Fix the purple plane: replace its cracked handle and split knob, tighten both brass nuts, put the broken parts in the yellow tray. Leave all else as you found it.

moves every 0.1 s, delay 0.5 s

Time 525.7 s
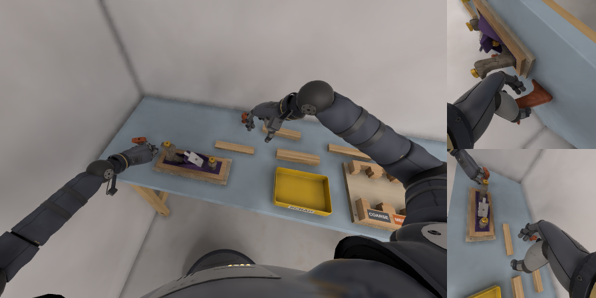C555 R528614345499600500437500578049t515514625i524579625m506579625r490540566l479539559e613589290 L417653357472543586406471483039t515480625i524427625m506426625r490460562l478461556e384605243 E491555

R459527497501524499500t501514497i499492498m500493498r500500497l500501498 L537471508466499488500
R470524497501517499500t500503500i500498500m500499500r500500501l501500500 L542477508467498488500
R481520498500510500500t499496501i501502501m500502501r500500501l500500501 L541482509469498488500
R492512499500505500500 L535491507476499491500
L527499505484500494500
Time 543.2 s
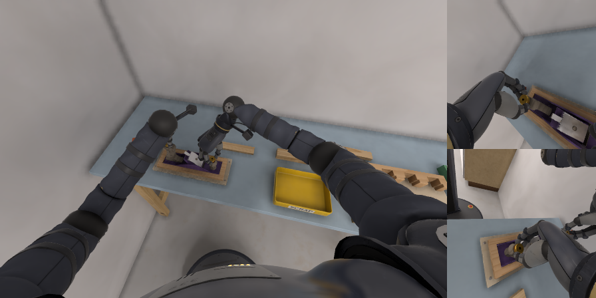C555 R490648343500600500422500437017t515530624i525561626m506562625r490542557l478541551e569599311 L447635353501600501573500432017t515471625i524438626m506438625r490458557l478459551e418615272 E491555

R499499499501555501500t500496500i499506500r499500504l501498503e529518473 L500500499499555500500r500500504l500501504
R499499499500553501500i499504499m500503500r499499504l501499505e513527467 L499501499499554500500t500502500i500496500r500501503l500501503
R499500500500552501500i499500499r500498503 L500500500500553499500r500501506l501501505
R499500500500551500500r500500502l500500503e490529471 L500500500500552499500
R500499501501550500500r500500502 L500499500500551499500r500500504l500501504
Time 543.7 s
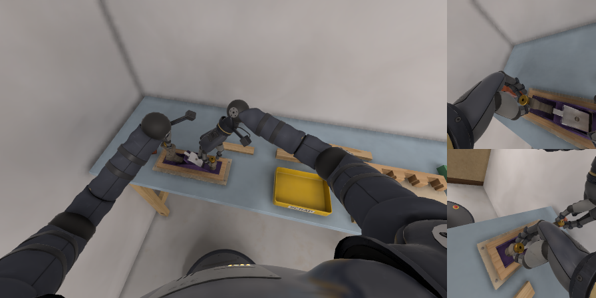C555 R490648343501600499404501473025t515527625i525566626m506567626r491541558l478540552e573601308 L448635353500600500541501409025t515474625i524435626m506434625r490458557l478459552e412613271 E491555

R500500500501551500500m501500500r500500502l500500502 L499500500499551499500l500500502
R500500500500551499500t500505500i500496500m501495500r500501503 L499500501499551499500t501494500i500505500m500503501r500500502
R499500500500552499500t500506500i500495500 L500500501500553499500t501493500i500506500m500504501
R499500500500550499500t500506500m500494500 L500499501500550499500i500506500m500505500
R500500499500533499500t500505500i500495500m500494500 L501499500500532499500t500494500i500506500m500506500
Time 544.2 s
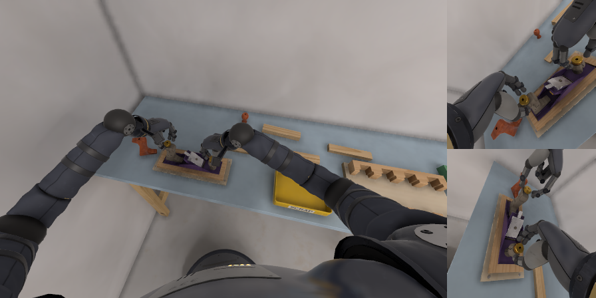C555 R490648343500600499423500564032t515523625i524571625m506571625r490539563l479539558e579614293 L448635353499600500447500415032t514477625i524430626m506430625r490460564l479461558e393602267 E491555

Rt501500500i500495500m500494500 L501499500500512499500t500500499i500506500m500506500
R500500500500502499500i500495500m500494500 Lm500505500
Rt500503499i500499500m500498499 Lt500496499i499503499m500501499
R500501499500496499500t500509498i499498499m499497498r500500499 L500500500500496501500t500489498i499504498m500502498r500500499l500500499
R500501499500477499500t501514496i499497498m499496497r500500497l500500498e524495507 L499500500500477501500t501484497i499505498m500503498r500500497l500500497
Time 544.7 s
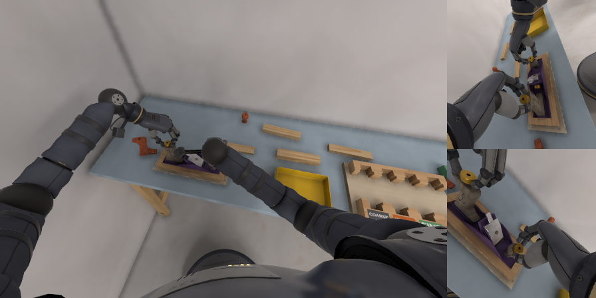C555 R490648343499600500503500600022t515528625i524566625m507565626r490540566l479539559e559625281 L448635353500600500401500490022t515472625i524436626m506434626r490460566l479461559e397593279 E491555

R500500499500457500500t501516496i499494498m499494497l501500497 L499500500500457500500t501483496i499507498m500505498l501500497
R501499500500450501500r500500497 L501500499500450500500i498508498m500506498r500500497
R500500500499450501500r500500497l501501497 L501500500500450500500t502486496m500507497r500500497l501499498e490514474
R500500501499450500500t499513496i499493498m500493497 L501500500500451500500t503486496l500500498
R500500500500450501500r500500497l500500498 L501500500500451500500t504486496r500500497l500500498
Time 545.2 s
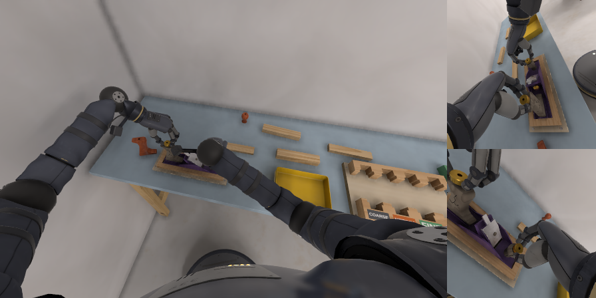C555 R490648343500600500502500600019t515529625i524563625m506562626r490540566l479539559e556626280 L448635353500600500401500488018t515471625i524438626m506438625r490460566l479461559e398593281 E491555

R500500500500448501500r500500497l500500498 L501500500500449500500r500500497l500500498
R500500500499447501500 L501500500500447500500
R500500500499446501500r499501497l500501498 L501500501500445500500t504486496r499499497l500499498
R500499500499445501500 L500500501500445501500
R500499500500445500500 L500500500500445501500
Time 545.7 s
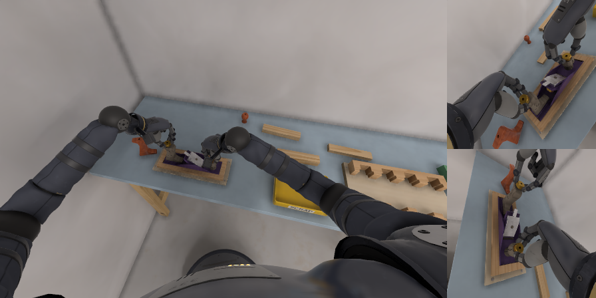C555 R490648343501600500422501563017t516530624i524563625m506562625r491540561l479540555e576617290 L447635353500600499448499414017t514470625i524438626m506437625r491460561l479460555e391599268 E491555

R500500500500446500500t500512497m500493498r500501499l500501499 L501500500499445501500m500506498r500499499l500499499
R500499500500459501500t500506499i499497499m500497499 L501499500499458501500t502493498i499503499m500503499
R500499500500479501500t500499500i500501500m500501500r500500501l500500501 L501499500499479501500t499500500i500499500m500499500r500500501l500500501
R500499500500507500500t500499500i500502500m500502500r500499501l500499501 L501500500499507501500t500501500i500498500m500498500r500501501l500501501
R500500499500534499500t500498500i500503500m500503500 L501500500499534501500t501503500i500497500m500497500e468496488
